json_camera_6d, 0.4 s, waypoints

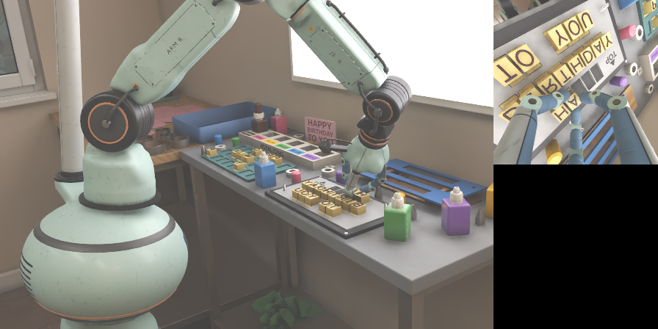R 238 52 1159, -10 68 72, 54 -57 61, 22, tips 0 -19 147, 13 8 144, -19 11 146. Base. Camera 471, -9 -95 -31
{"arm": {"position": [0.238, 0.052, 1.159], "rotation": [-0.834, -0.455, 0.312, 0.543, -0.573, 0.614], "gripper": 0.022, "thumb": [0.000, -0.019, 0.147], "index": [0.013, 0.008, 0.144], "middle": [-0.019, 0.011, 0.146]}, "base": [0.000, 0.000, 0.000]}

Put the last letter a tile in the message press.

{"arm": {"position": [0.238, 0.052, 1.160], "rotation": [-0.835, -0.453, 0.313, 0.542, -0.574, 0.614], "gripper": 0.018, "thumb": [0.000, -0.019, 0.146], "index": [0.013, 0.008, 0.144], "middle": [-0.017, 0.010, 0.146]}, "base": [0.000, 0.000, 0.000]}
